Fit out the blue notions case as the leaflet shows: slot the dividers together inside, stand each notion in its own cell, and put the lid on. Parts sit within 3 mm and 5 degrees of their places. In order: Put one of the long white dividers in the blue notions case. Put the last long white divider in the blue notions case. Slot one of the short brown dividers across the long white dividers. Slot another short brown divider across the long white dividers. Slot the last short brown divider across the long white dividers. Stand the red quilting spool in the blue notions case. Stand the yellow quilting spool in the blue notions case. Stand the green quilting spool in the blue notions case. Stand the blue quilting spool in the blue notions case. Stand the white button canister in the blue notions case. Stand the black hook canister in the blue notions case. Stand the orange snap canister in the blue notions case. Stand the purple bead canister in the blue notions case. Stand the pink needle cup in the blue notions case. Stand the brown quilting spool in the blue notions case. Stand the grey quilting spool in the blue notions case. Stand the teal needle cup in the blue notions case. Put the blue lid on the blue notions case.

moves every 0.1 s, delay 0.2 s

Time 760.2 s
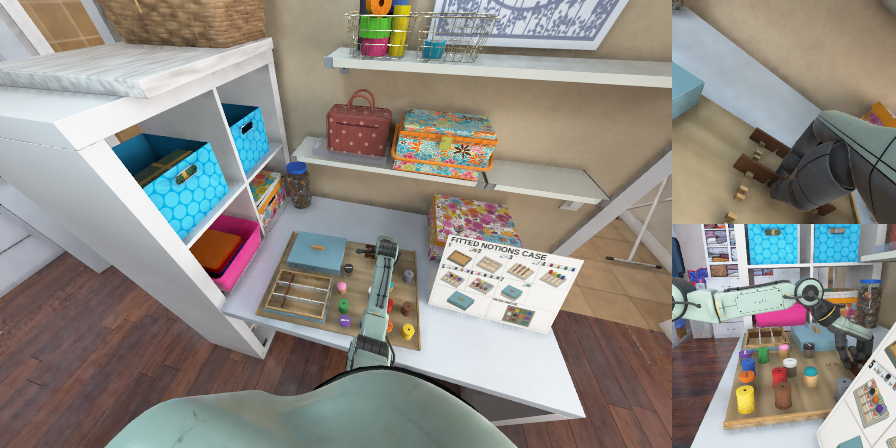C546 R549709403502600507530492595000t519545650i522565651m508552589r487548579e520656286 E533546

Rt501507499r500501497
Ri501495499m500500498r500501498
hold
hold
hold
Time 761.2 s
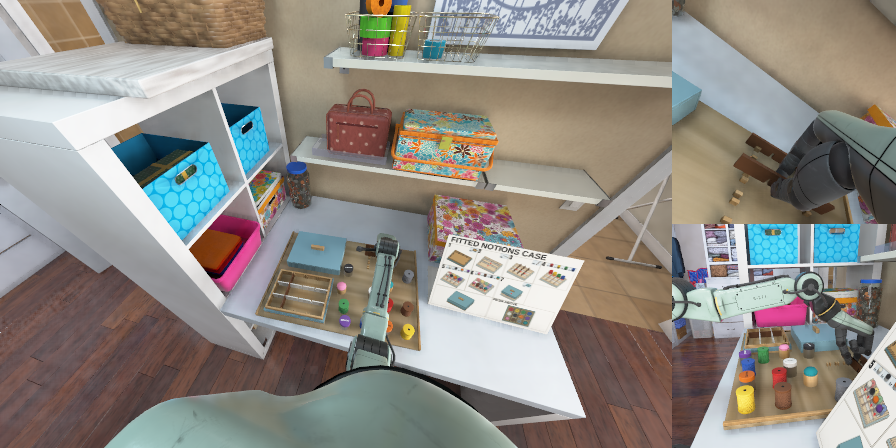C546 R548703403502600508529492596000t519547649i522566651m508552584r487549575e519656286 E533546

R475482486500487500500
R470489483500485500500
R469493481500484500500
R467497481500482500500
R465500480499481500500
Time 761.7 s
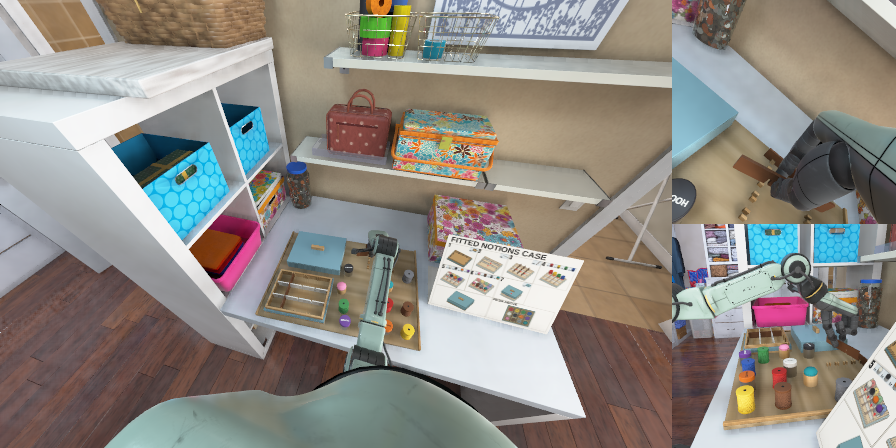C546 R535694395501600509505491599000t519547649i522566651m508552584r487549575e516659279 E533546

R464501479499481500500
R464500480500481500500
R464501479500481500500
R463501479500481500500
R464501479500481500500
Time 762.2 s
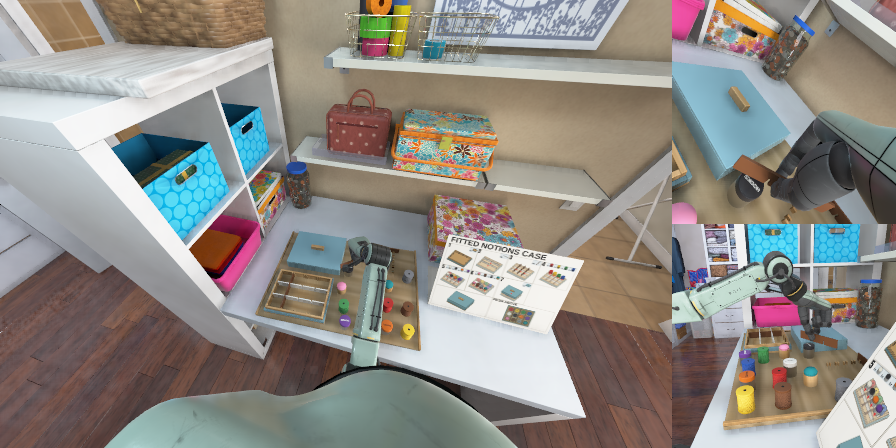C546 R515693384500600510470491595000t519547649i522566651m508552584r487549575e513663270 E533546

R464501480500480500500
R464501479500480500500
R464501479500481500500
R464501479500481500500
R463500480499481500500
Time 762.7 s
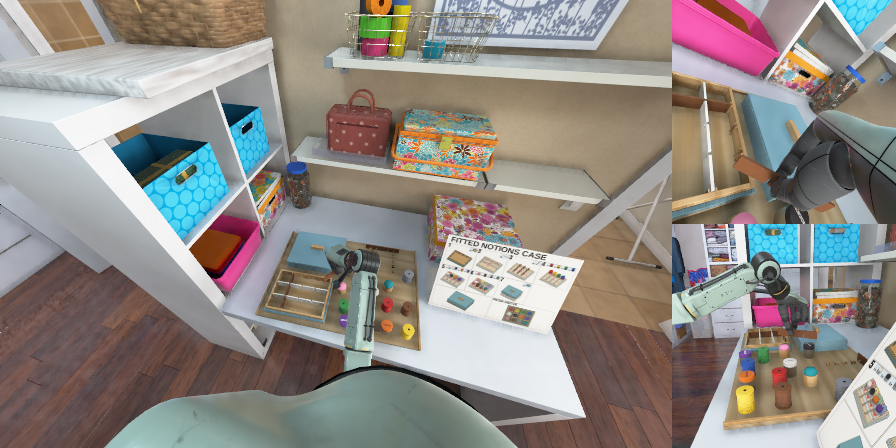C546 R495693372498599510438491578000t519547649i522566651m508552584r487549575e509664265 E533546

R464500480499481500500
R465501480500481500500
R467501481500482500500
R469502482500484500500
R471503484500485500500
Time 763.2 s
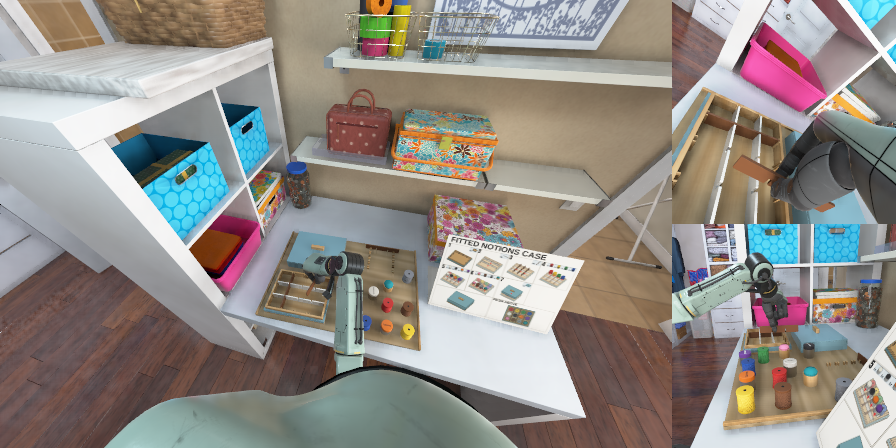C546 R476693361496599510414492551000t519547649i522566651m508552584r487549575e506665263 E533546

R475504485500486500500
R482507489500490500500
R489509493499494500500
R495506497
R498502500500499501500
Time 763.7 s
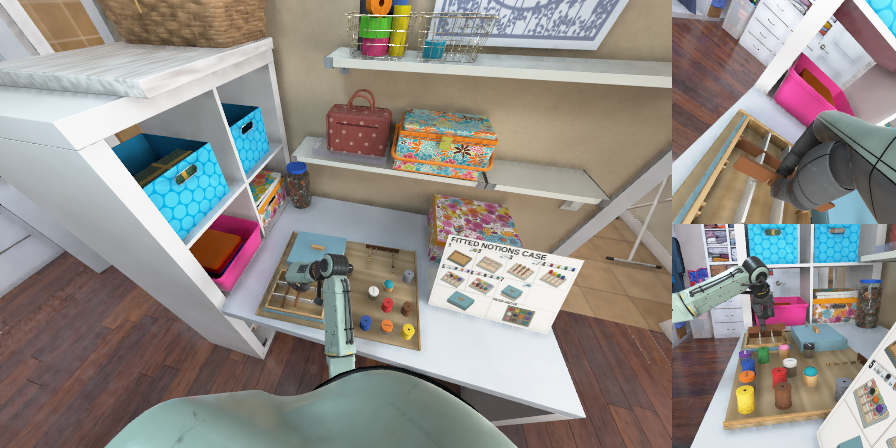C546 R464696354495599509405493532000t519547649i522566651m508552584r487549575e505665262 E533546

hold
hold
R500502498500502502500
R500504496501503503500
R500505497502502502500
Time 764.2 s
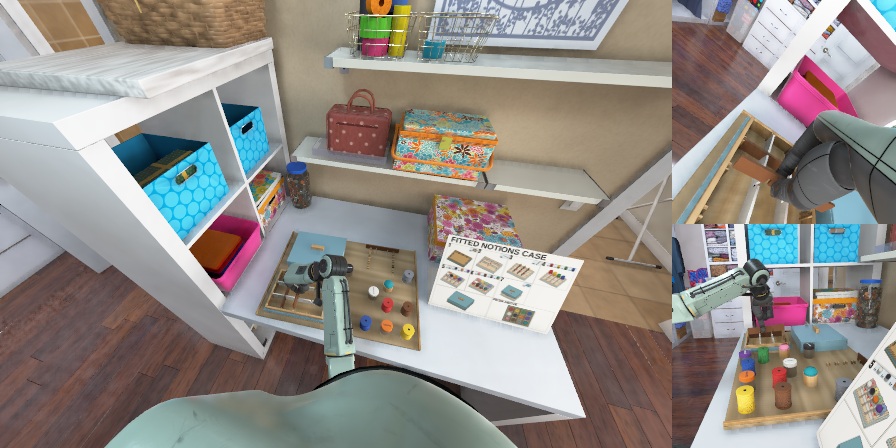C546 R463697354493599509406491532000t519547649i522566651m508552584r487549575e505665261 E533546

R500505499
R499504499
R498502500
R499502499
R500502499
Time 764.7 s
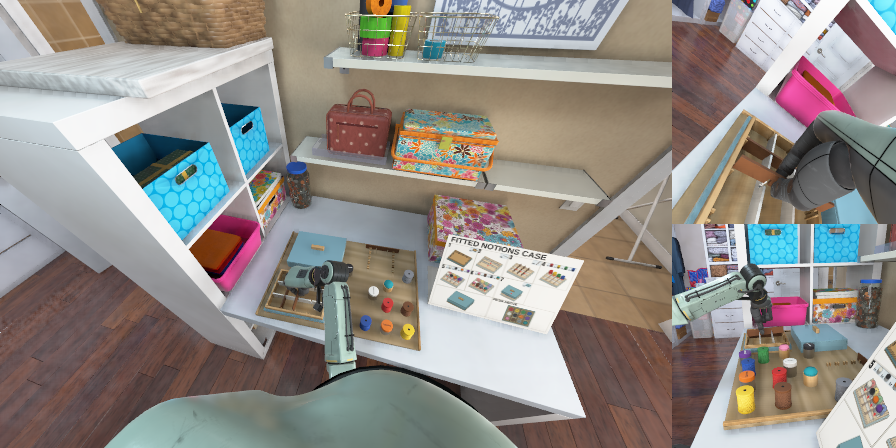C546 R463700353492599511406489533000t519547649i522566651m508552584r487549575e505666259 E533546

R501502499498500500500
R501503499497500501500
R501502500498500501500
R501501500499500500500
R500502500498500500500
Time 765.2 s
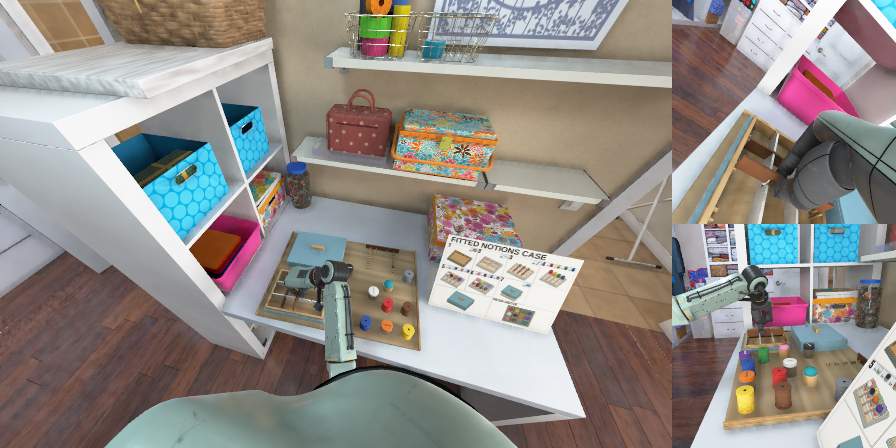C546 R463701353491599508406489534000t518547649i522566651m508552584r487549575e505666259 E533546

R499502501
R500501501499500500500
R500500501
hold
R500500500
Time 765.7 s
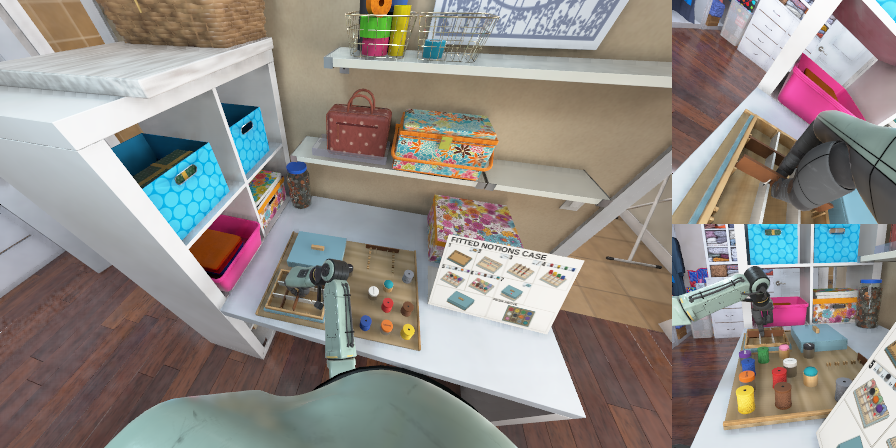C546 R463702353491599506406490534000t519547649i522566651m508552584r487549575e505665261 E533546

R500499500
R500494500
R500490500
R500490499502501500500
R500493499503501499500
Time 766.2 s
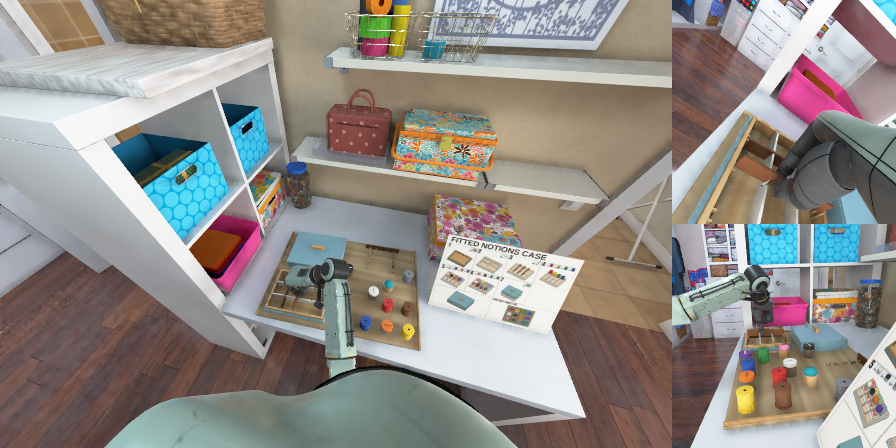C546 R463699353491599506406490534000t519547649i522566651m508552584r487549575e505665261 E533546

R500496499504501499500
R500499499504501499500
R501500498504501499500
R501499499505501499500
R500499499505501499500
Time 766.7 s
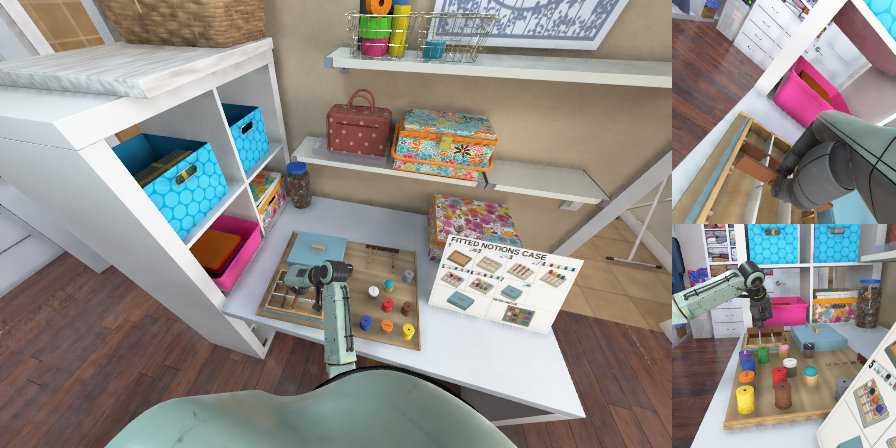C546 R464697353493599513407489535000t519547649i522566651m508552584r487549575e505666257 E533546

R500499499504501499500
R500500499502501499500
hold
hold
hold
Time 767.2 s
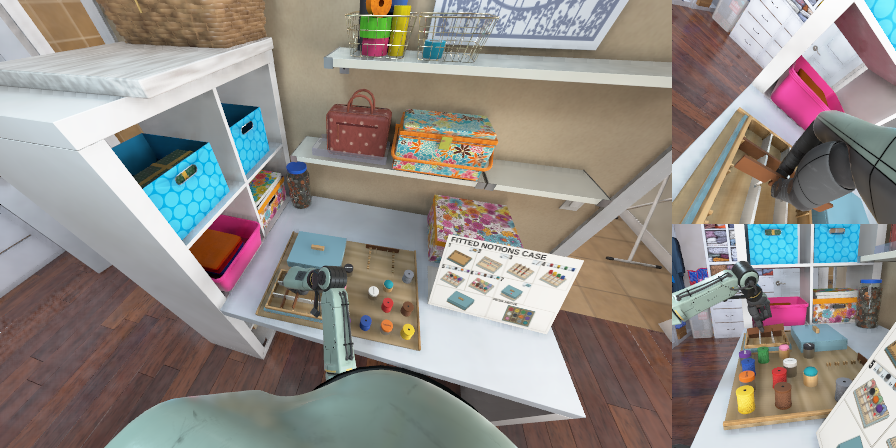C546 R464697353495598519407488536000t519547649i522566651m508552584r487549575e505666254 E533546

R499503501498499500500
R499507502496498500500
R499507502
R500505501
R499504499
R498502499
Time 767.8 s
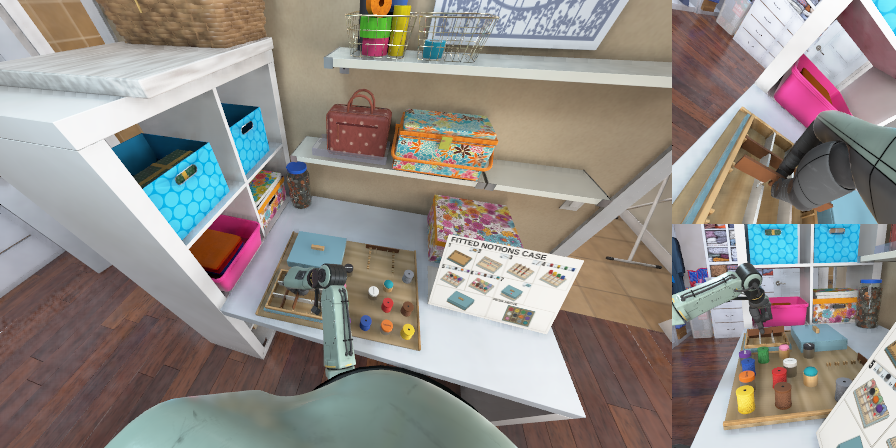C546 R463700353494599515407489535000t519547649i522566651m508552584r487549575e505666256 E533546

R499501499
R500502499
R501503500499500500500
R501503500497500501500
hold
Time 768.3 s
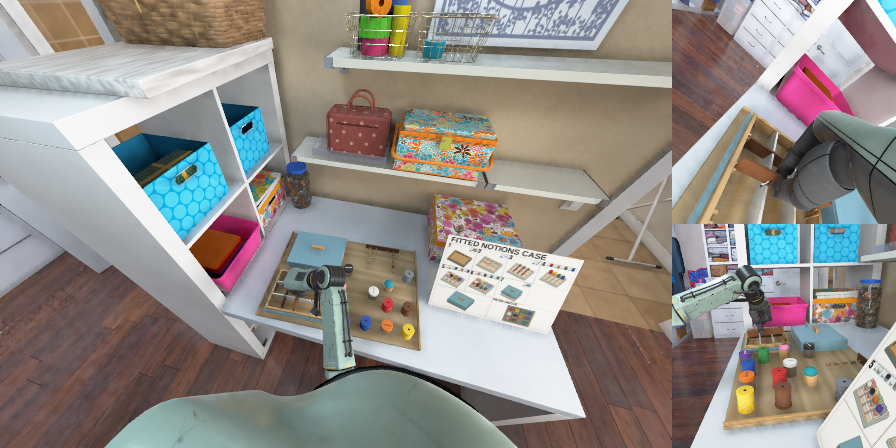C546 R463701353495599515407490535000t519547649i522566651m508552584r487549575e505666255 E533546

R501501500499500500500
R501502501499500500500
R500502502498500500500
R499501501
hold
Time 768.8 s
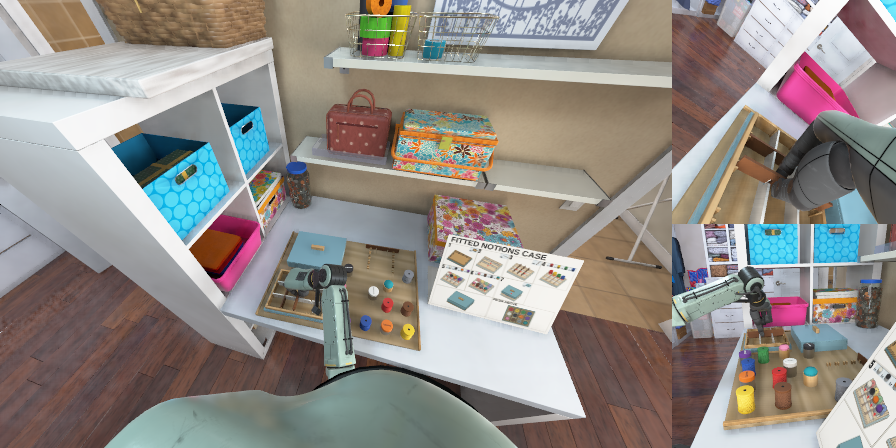C546 R463702353494599512407490535000t519547649i522566651m508552584r487549575e505666258 E533546

hold
R500500500498499502500
R500500500496499504500
R500501500497500503500
R500503500
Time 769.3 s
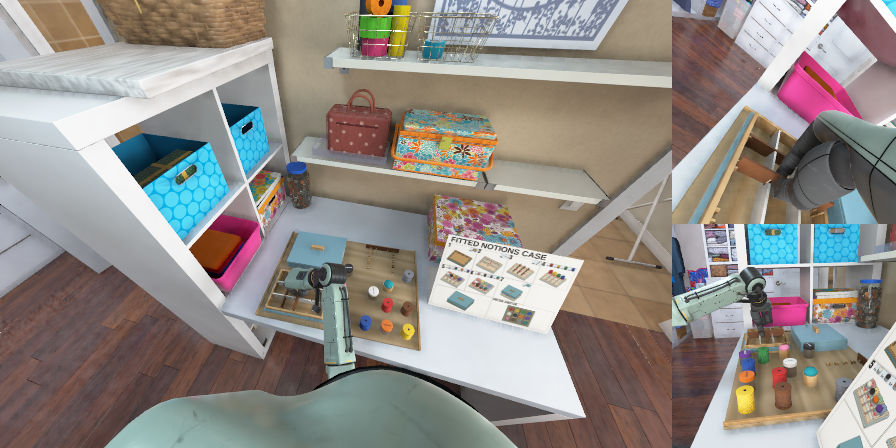C546 R463702353492599509407489535000t519547649i522566651m508552584r487549575e505666259 E533546

hold
hold
hold
R500501499500500503500t503511497i501489496m500500499r500500499
R501501499500500504500t504519493i503481492m500500498r500500498
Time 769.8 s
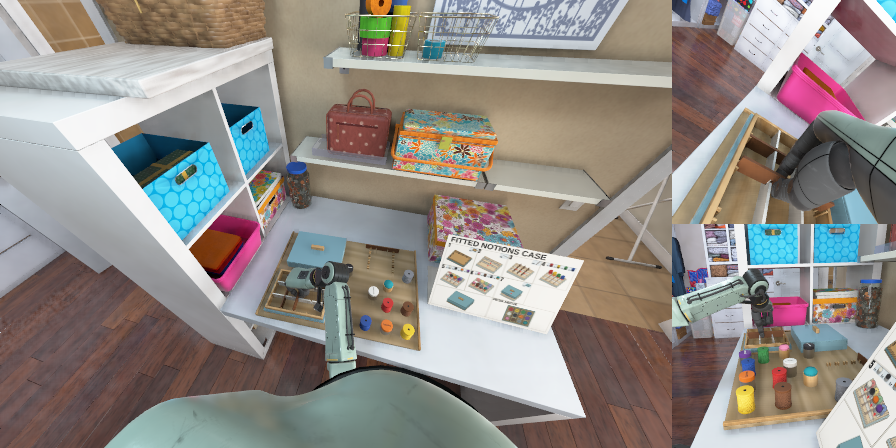C546 R463703353490599507407488535000t518547649i522566651m508552584r487549575e505666259 E533546

R501504499500500503500t506527489i505474488m500500496r500500497
R500507499r500501497
R499508499m500500496r500501497
R499508499t504520493i503480492m500500498r500500498
R499507499t501507498i501493498m500500501r500499501
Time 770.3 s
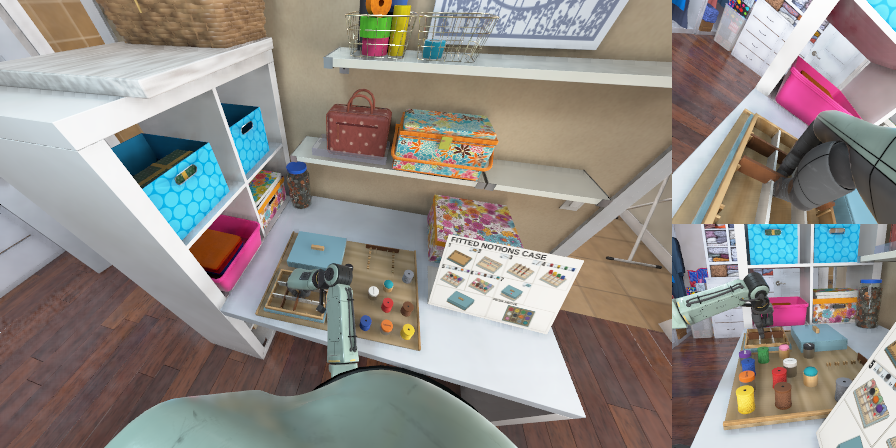C546 R463705353486599507408484535000t518548649i522564650m508553581r487550572e505666258 E533546

R499504499t501500500i500501500
R499502499t501499500m500500502
hold
Rt501499500i500501500
Rt502497500i500503500
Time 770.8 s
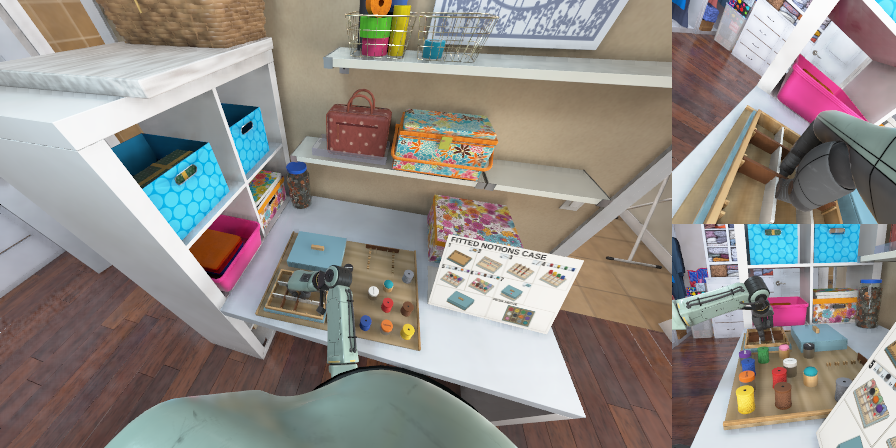C546 R463707353486599507408484535000t516546649i522566651m508553581r487549572e505666258 E533546

Rt503493499i499507499m500500503r500500503
Rt504492500r500499505
Rt505492500i500503500r500499506
R500499498t505493501m500500503
R501492498t505494501r500500502
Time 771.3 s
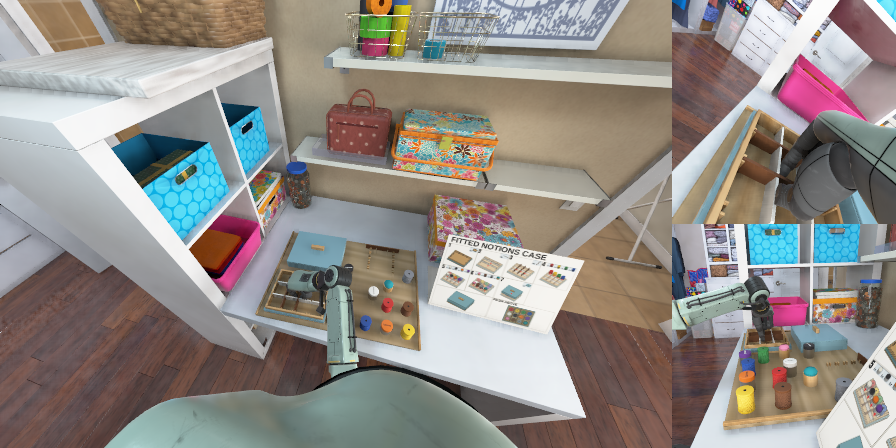C546 R463707353486599507408484535002t517542648i521573650m508553584r487548577e506666258 E533546

R501483498t505496501m500500503r500500501
R500474499m499500503r500500501
R499469500t503500501
R500467501t500503500m500500502
R500467500t498504500
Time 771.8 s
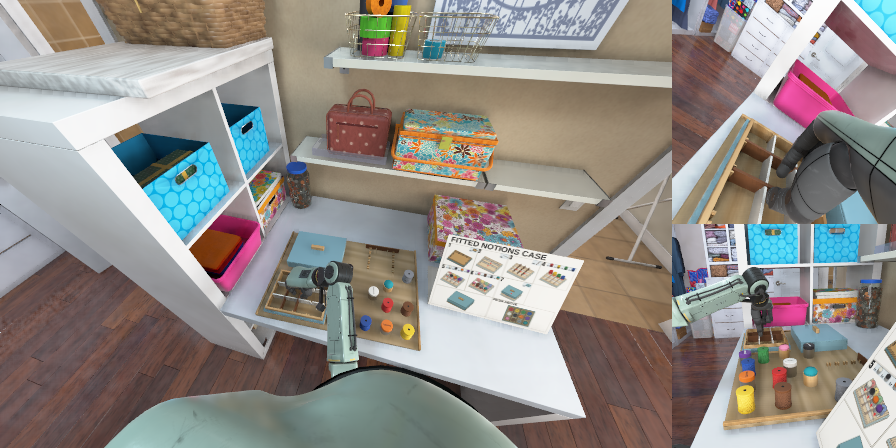C546 R463698353486599507408484535007t522536649i522572650m508552588r487548579e505666259 E533546

R500467500t497503500
R502468502500501500500t498502500
R512472509499506500500
R523479516499511500500
R531489523499515500500
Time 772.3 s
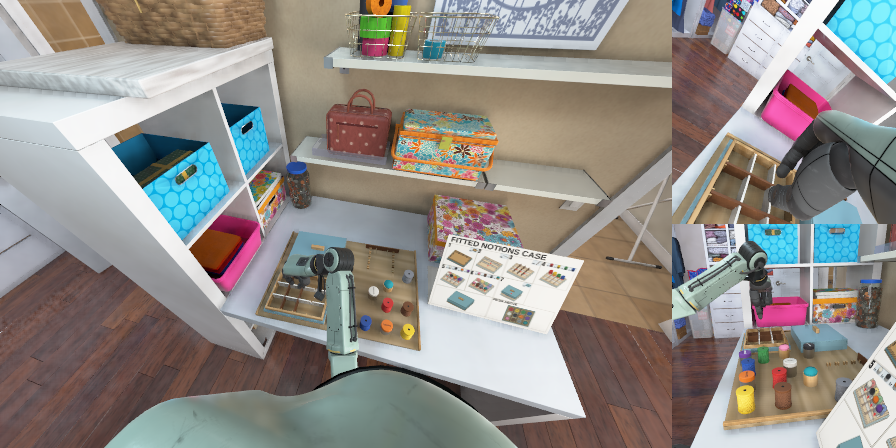C546 R465679354486599508409484539003t520540649i522572650m508552590r487548579e506664266 E533546

R536497526499517500500
R538499527499518499500
R538500527499519499500
R537501527499519499500
R538500527499518499500
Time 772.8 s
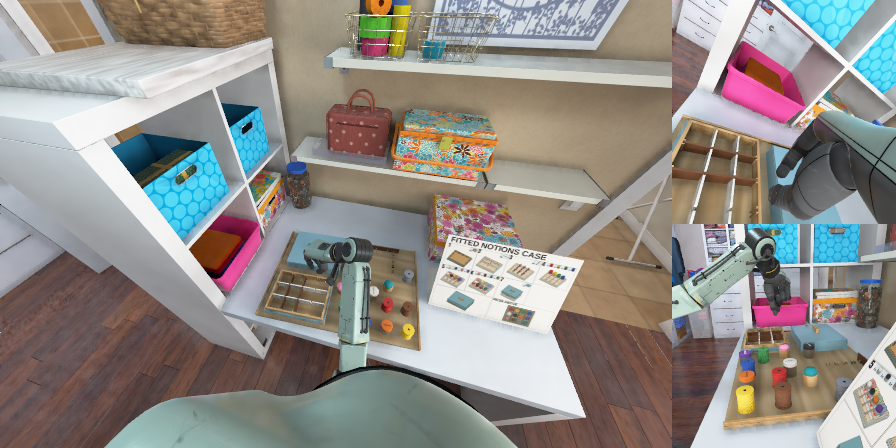C546 R485676368489599509427486566003t520540649i522572650m508552590r487548579e509663271 E533546

R538500527499519499500
R537500527500519499500
R537500527500518499500
R538500527499519499500
R538500528499519499500
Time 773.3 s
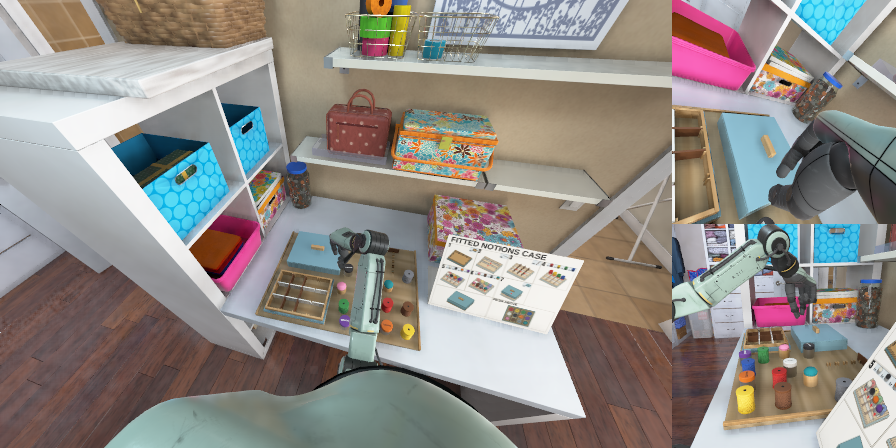C546 R504676382492599510451488586003t520540649i522572650m508552590r487548579e513661276 E533546

R538500528500519498500
R538501527500519498500
R537500527499519499500
R537499528499519499500
R538500528500518498500
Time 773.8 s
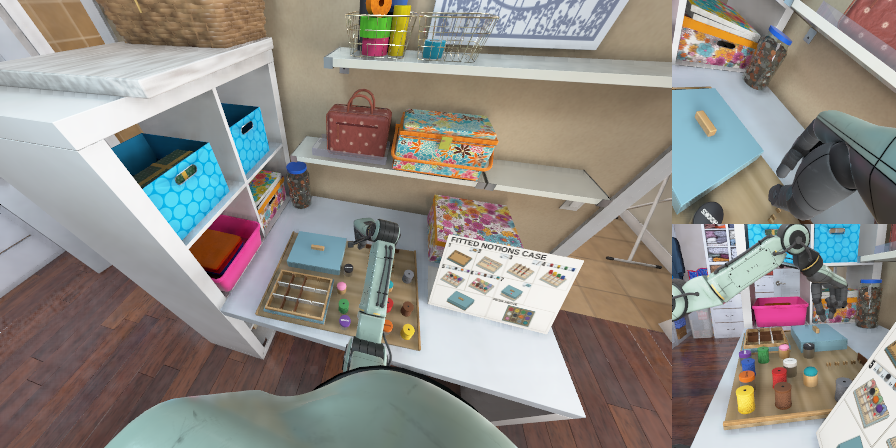C546 R527676399497600509488491599003t520540649i522572650m508552590r487548579e518655288 E533546

R538501528500518498500
R536501527500518499500
R533508524500517499500
R527517520500514498500
R516525512500508498500
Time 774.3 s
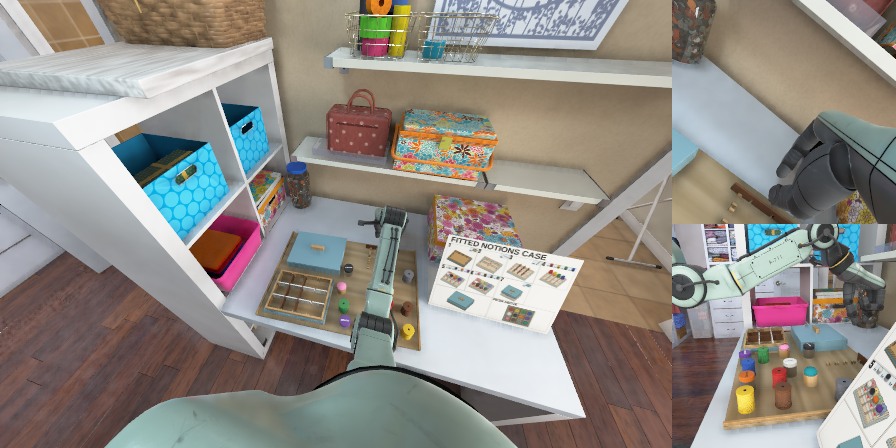C546 R548678413500600507522493597003t520540649i522572650m508552590r487548579e523647300 E533546

R505531504
R500534500501501499500
R498534499
R498529500
R499522500
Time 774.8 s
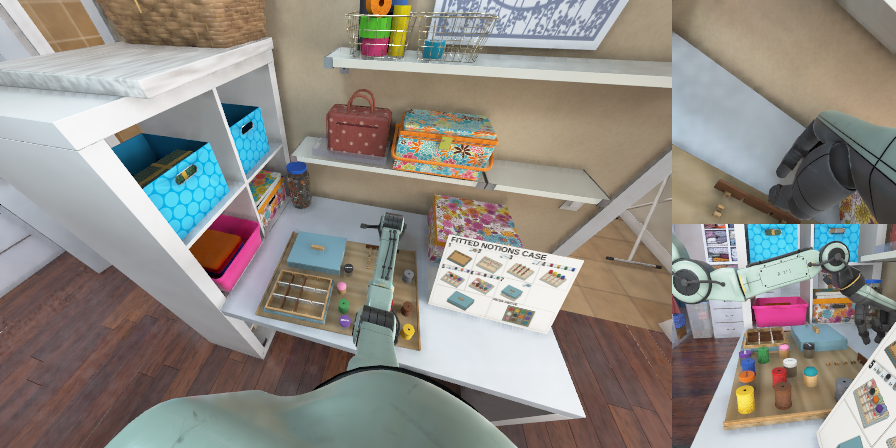C546 R552692417502600506530493595003t520540649i522572650m508552590r487548579e524646301 E533546

R500511500
R500503499
hold
hold
R499507500
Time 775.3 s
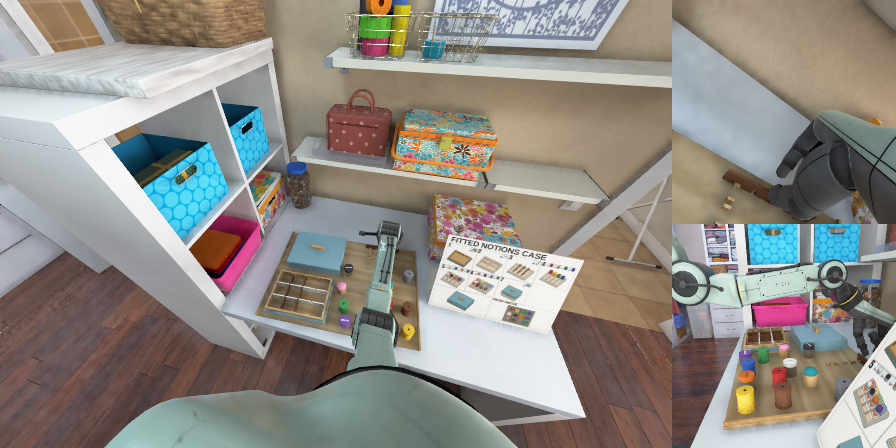C546 R552700417502600507530493595003t520540649i522572650m508552590r487548579e523647300 E533546

R499515501
R500517500500500501500
R500515500
R500512500
R500509500t500502500i500499500
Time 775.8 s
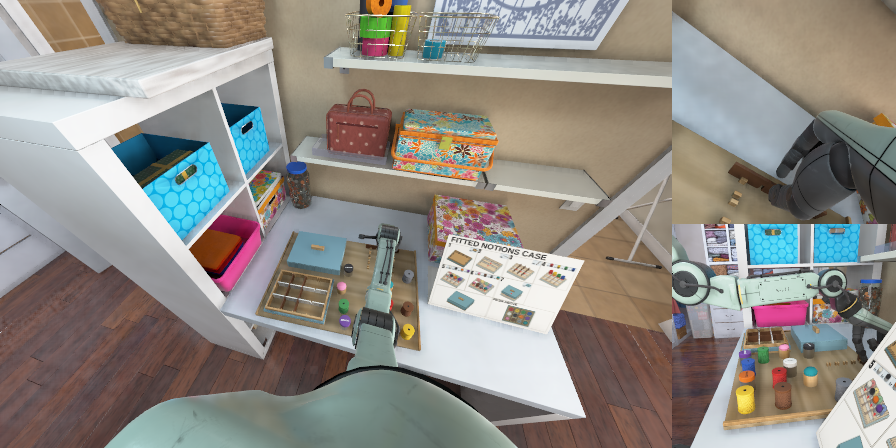C546 R552706417501600507530493595003t520540649i522572650m508552590r487548579e523647300 E533546

R500506500t500505500i500495500
R500504500t500505500
Rt499505500i500495500
Rt499500500i501495500
Ri501495500
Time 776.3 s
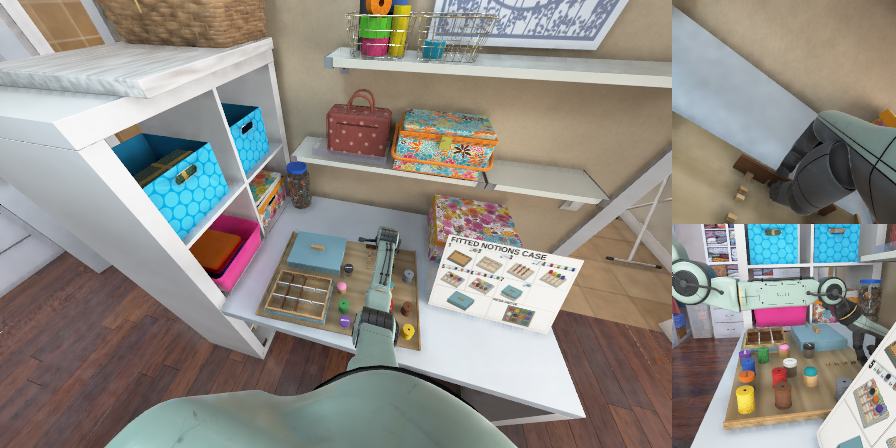C546 R552710417501600507530493595000t520544649i522568650m508552590r487548579e523646300 E533546

R500500500t500504499i500498499m500500499
Rt501506499m500500497r500501497
Rt501507498i500498499m500500496r500500497
Rt501505499m500500496r500500497
Ri501496499r500500498
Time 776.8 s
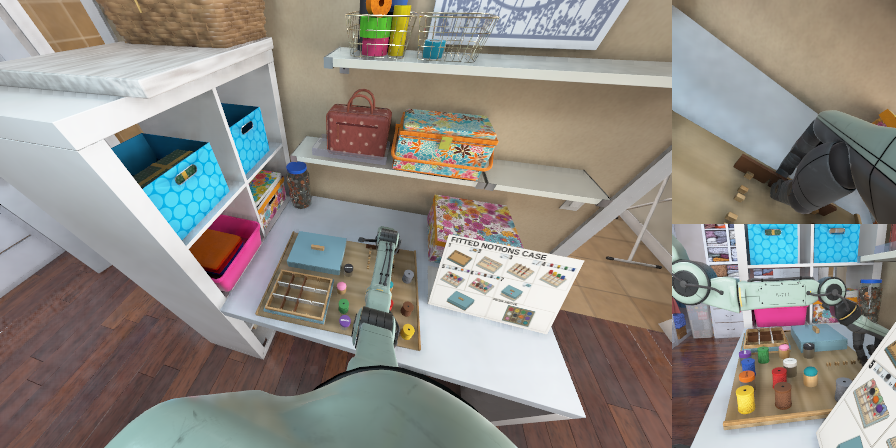C546 R552710417501600507530493595000t519546649i522566650m508552587r487549577e523646300 E533546

Rm500500498r500501498
hold
R500495500
R500487500
R498480499500499500500
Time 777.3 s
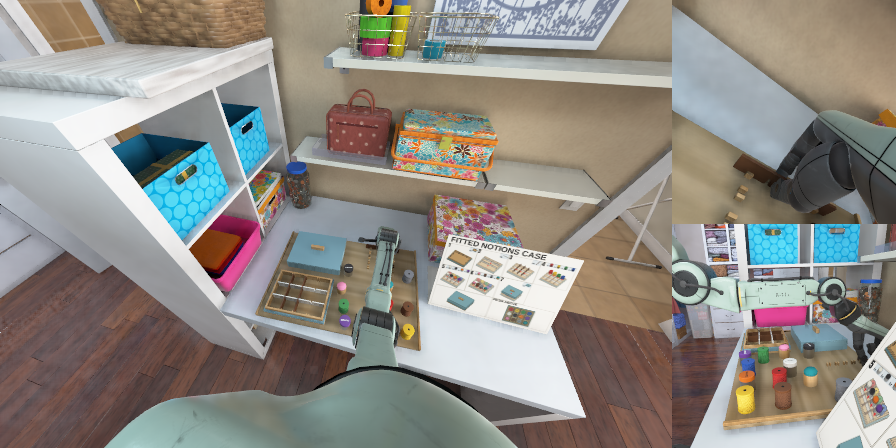C546 R552709417501600507530493595000t519546649i522565650m508552584r487549575e523647300 E533546

R495474495500497500500
R489474490500493499500
R482479484500489499500
R476486479499486500500
R473491476499484500500
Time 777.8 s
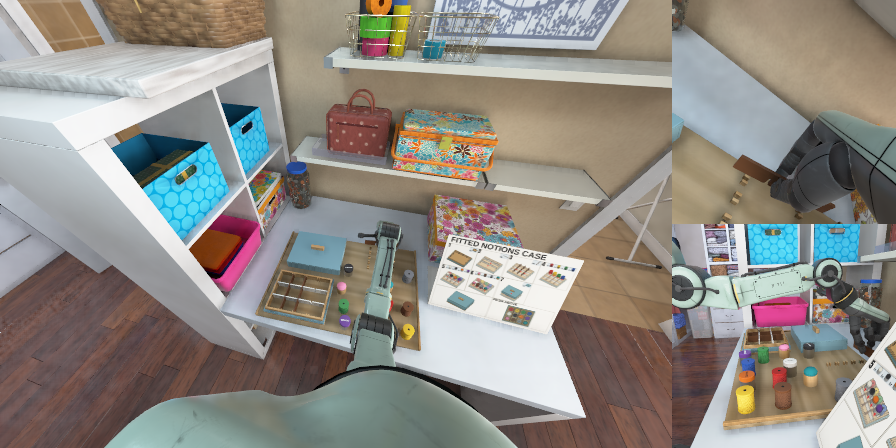C546 R547696413502600508520492598000t519546649i522565650m508552584r487549575e521650295 E533546

R471496475500483499500
R469499473500482500500
R468500472499481500500
R468501472499481500500
R468501473499481500500
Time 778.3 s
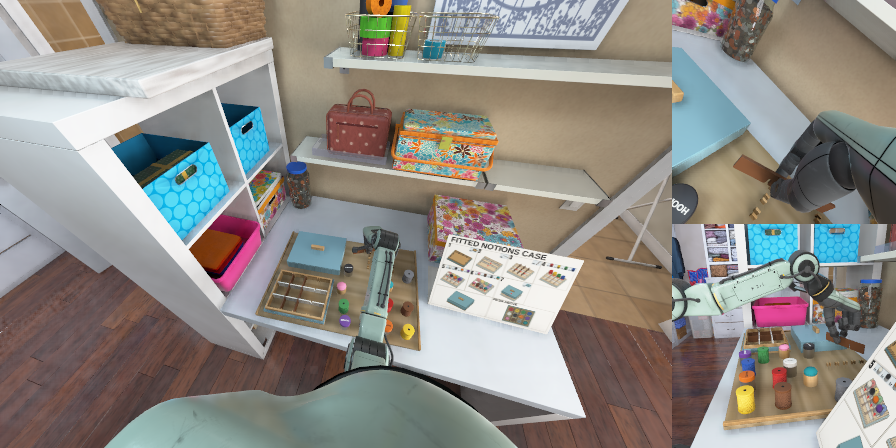C546 R531693398502600509487492599000t519546649i522565650m508552584r487549575e517657283 E533546

R468501473499480500500
R468501472500480500500
R468501472500481500500
R468501472499481499500
R468501472499481499500
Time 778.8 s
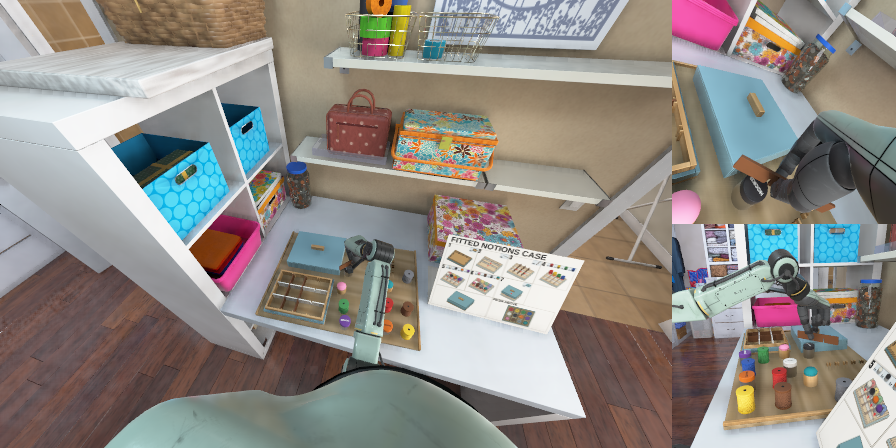C546 R513693383500600510453491588000t519546649i522565650m508552584r487549575e514662273 E533546

R468501472499481500500
R468501472499481500500
R468501472499481500500
R468501473499481500500
R469501474499481500500
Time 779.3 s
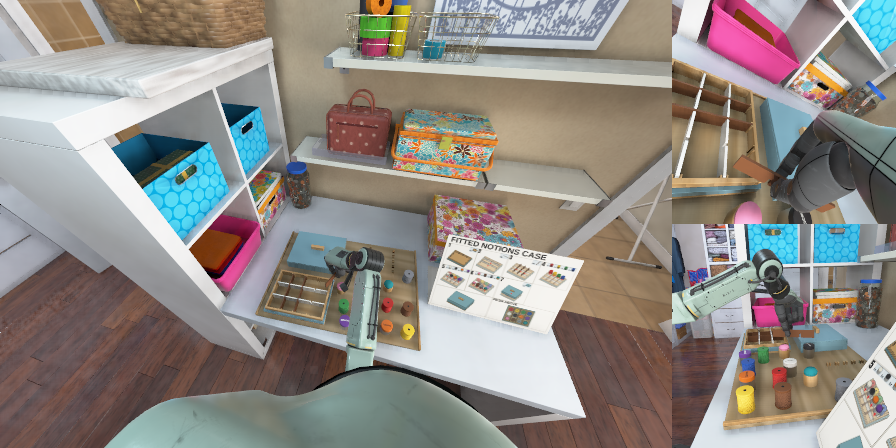C546 R498693369500600510427493568000t519546649i522565650m508552584r487549575e511664267 E533546

R471501475500482500500
R474503477500484500500
R476504479499486500500
R480505483499489500500
R486508489499492500500
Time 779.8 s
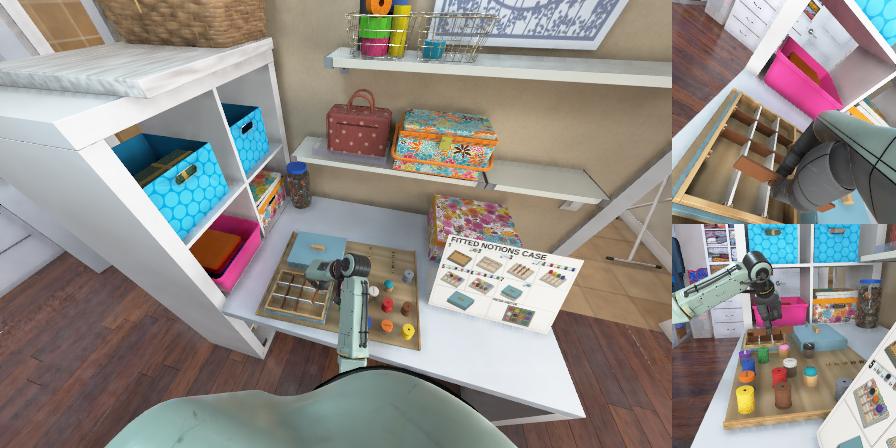C546 R481694355498600509408494539000t519546649i522565650m508552584r487549575e507665261 E533546

R493508493499495500500
R497504497
hold
hold
R501500500
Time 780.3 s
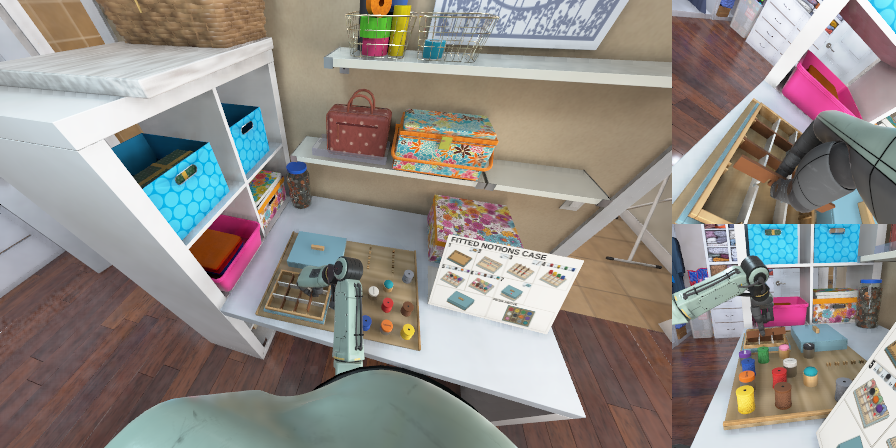C546 R476697351498600508405495531000t519546649i522565650m508552584r487549575e507666260 E533546

hold
R500501500500500501500
R501504498501501503500
R501506496501502504500
R500506496501502503500
R500505498
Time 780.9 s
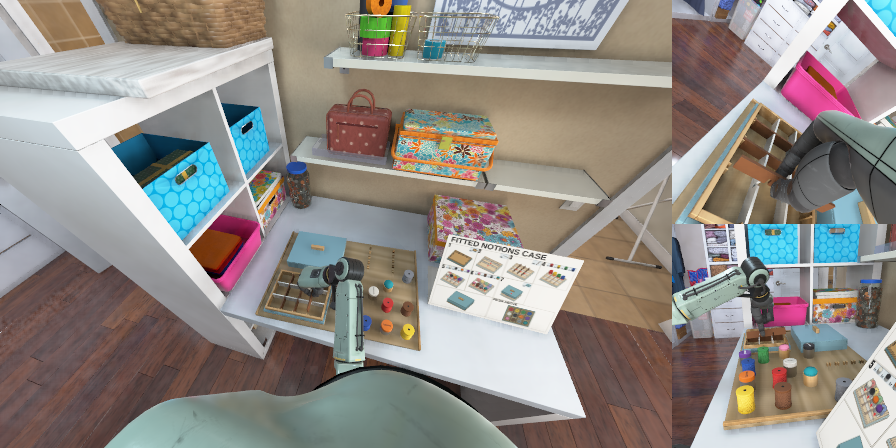C546 R477698350495599509406492532000t519546649i522565650m508552584r487549575e507666257 E533546

R499504500
R498502500
R499502499
R501502499
R501502499499500500500
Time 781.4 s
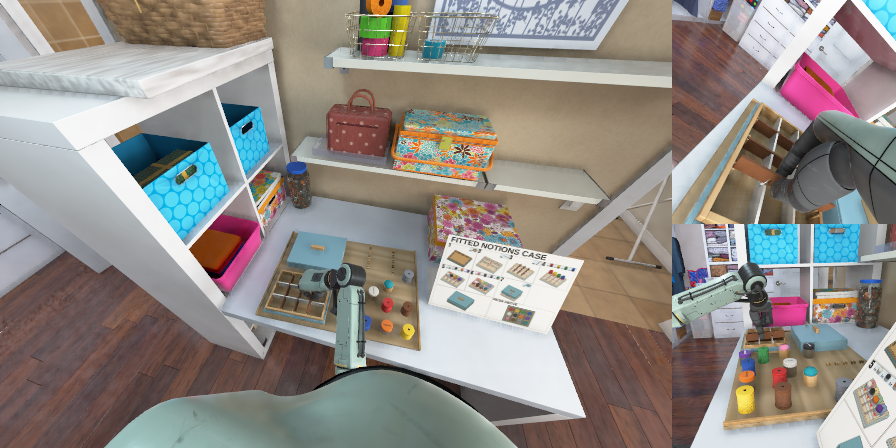C546 R476700350493599510406490533000t519546649i522565650m508552584r487549575e507666255 E533546

R500503500497500500500
R500502500
R501501500499500501500
R501501500499500501500
R500502501498500500500
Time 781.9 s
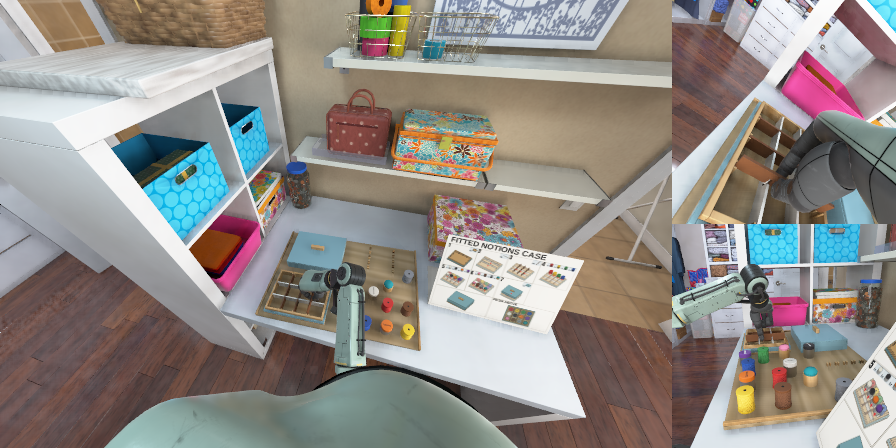C546 R477701349493599507406491533000t519547649i522565650m508552584r487549575e507666257 E533546

hold
hold
hold
R499501500501500500500t502506498i500494498
R499504500t503514495i502487495m500500499r500500499
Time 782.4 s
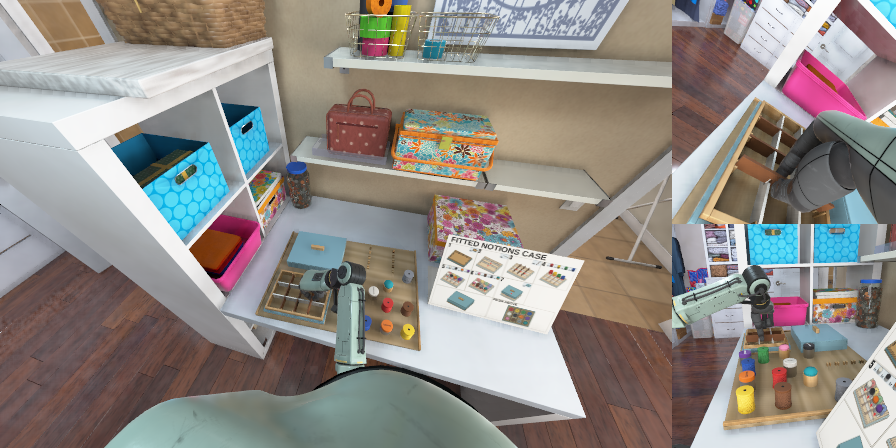C546 R477702350492600505406491534000t519547649i522566650m508552584r487549575e507666258 E533546

R499506500t504522492i504479491m500500497r500500497
R500507500t505526490i505475489m500500496
R500508499t504525490m500500496r500501497
R499509498500499500500t502519493i500480492m500500498
R499505500t503506498i503492497m500500501r500500501
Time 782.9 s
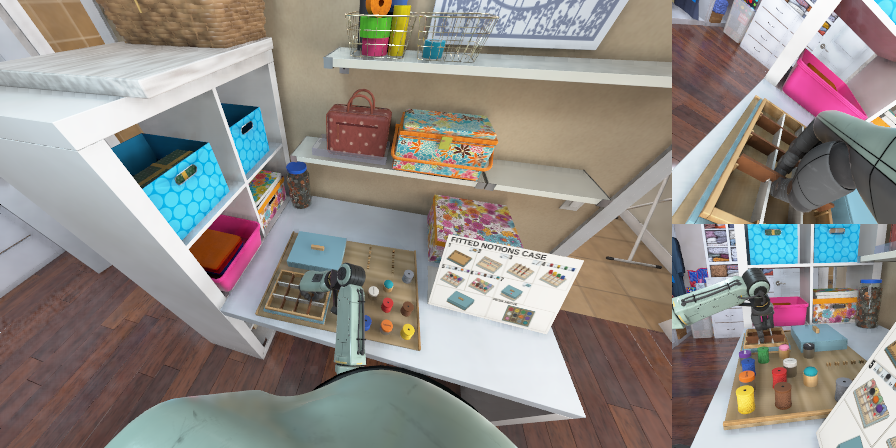C546 R476705350492600506406491534000t520548649i523564650m508553580r487550572e507666257 E533546

R500503500t502499500i504500500m500500502
R500502500i504501500m500500502
Rt501500500
Rt501500500i501501500
Rt501497500i501503500
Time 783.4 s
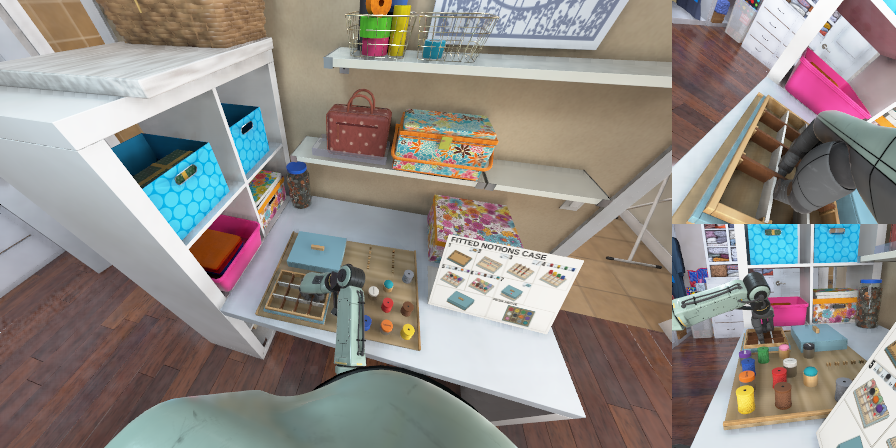C546 R476707350492600506406491533000t520546649i526566650m508553581r487550572e507666257 E533546

Rt500494500i499507500m500500503r500499502
Rt500493500i497508500m500500505r500499505
Rt500494499i496507500m500500506r500499505
R500499499i496503500m500500505r500500504
R500492499t500494500i497503500r500500503
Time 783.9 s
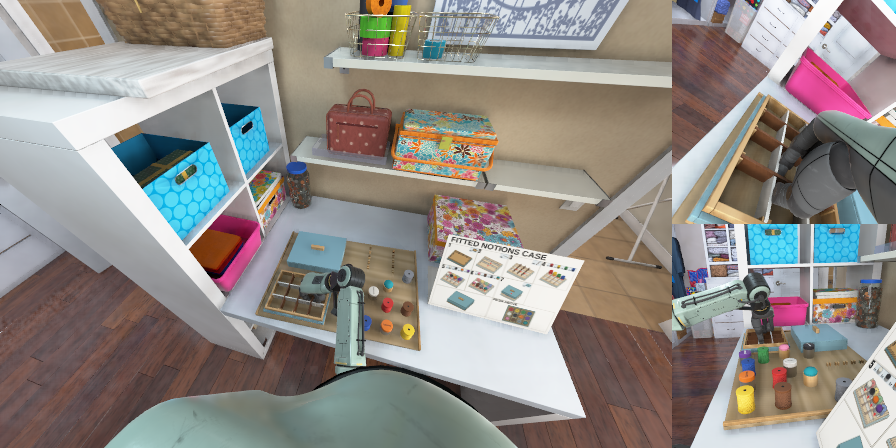C546 R476707350492600506406491533004t519540649i524573650m508552585r487549576e507666257 E533546

R500483500t500490500i498505500
R500475500t501487500i499508500m500500501
R500470500t501488500i499510500
R500468501i499511500
R500468501t500495501i499509500
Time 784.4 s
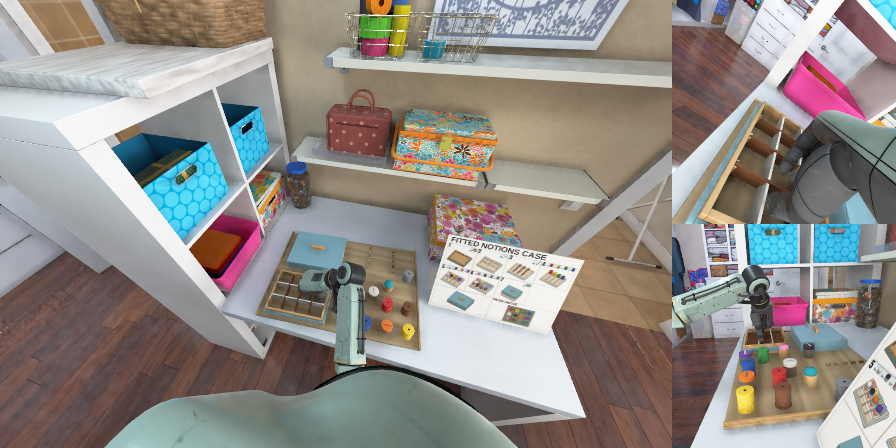C546 R476698350493600506406491533021t519527648i520581650m508552589r487549580e507666259 E533546

R500468500
R500468500t500499500
R501467500
R505468500499502500500
R519475499499507500500
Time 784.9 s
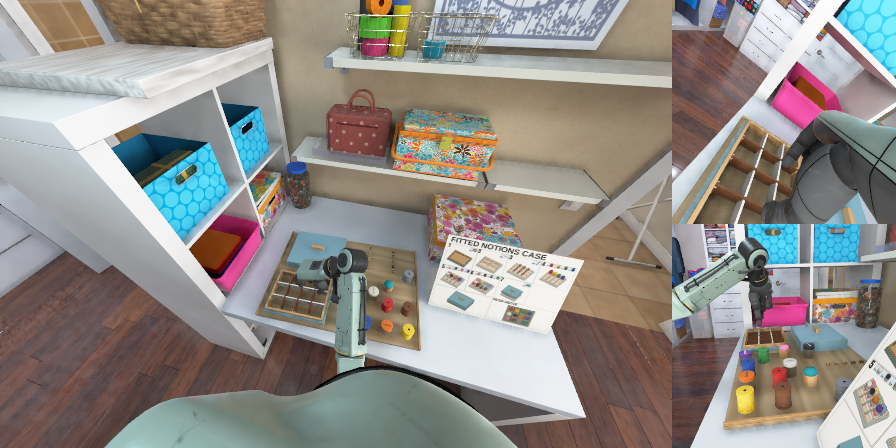C546 R476680350493600506406491533033t519520649i519592650m508552590r487549580e508664265 E533546

R534484498498512500500
R544492497498516500500
R549498496498517499500
R550500496498518498500
R550501497498518498500
